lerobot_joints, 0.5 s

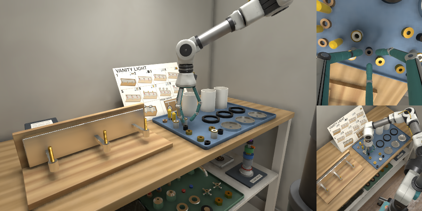R joints 77 55 -106 87 -97 63 57, 495 -301 58, -1 0 -100, -93 38 1, 34, tips 0 -24 199, 20 11 199, -20 11 199. Torso joints 515. Base. Camera 36 349 369, 66 -69 -30, -73 -68 -3
{"j1.pos": 76.6, "j2.pos": 55.4, "j3.pos": -106.3, "j4.pos": 87.1, "j5.pos": -97.2, "j6.pos": 62.8, "j7.pos": 56.9, "grip.pos": 19, "thumb_x.pos": 0.0, "thumb_y.pos": -23.8, "thumb_z.pos": 199.4, "index_x.pos": 20.2, "index_y.pos": 11.5, "index_z.pos": 199.2, "middle_x.pos": -19.6, "middle_y.pos": 11.5, "middle_z.pos": 199.1, "t1.pos": 515.2, "forward.pos": 0.0, "left.pos": 0.0, "turn_left.pos": 0.0}

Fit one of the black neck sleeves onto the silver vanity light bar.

{"j1.pos": 75.4, "j2.pos": 54.8, "j3.pos": -106.5, "j4.pos": 85.9, "j5.pos": -97.7, "j6.pos": 61.4, "j7.pos": 57.1, "grip.pos": 21, "thumb_x.pos": 0.0, "thumb_y.pos": -24.8, "thumb_z.pos": 199.8, "index_x.pos": 21.8, "index_y.pos": 12.3, "index_z.pos": 199.7, "middle_x.pos": -21.2, "middle_y.pos": 12.6, "middle_z.pos": 199.7, "t1.pos": 515.3, "forward.pos": 0.0, "left.pos": 0.1, "turn_left.pos": 0.0}
